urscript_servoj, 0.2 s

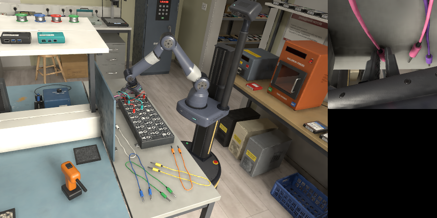R joints 42 50 83 -25 66 -39, 316 -348 17, -46 -10 -88, 19 -98 1, 12. Torso joints 471. Base. Camera 1418 873 924, -65 -56 -52, -70 70 12
servoj([0.7363, 0.8688, 1.4507, -0.4328, 1.1606, -0.6800])
rq_move(226)
set_torso([0.471])
set_base([0.000, 0.000, 0.0000])

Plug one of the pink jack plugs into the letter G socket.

servoj([0.7389, 0.8536, 1.4576, -0.4295, 1.1595, -0.6851])
rq_move(255)
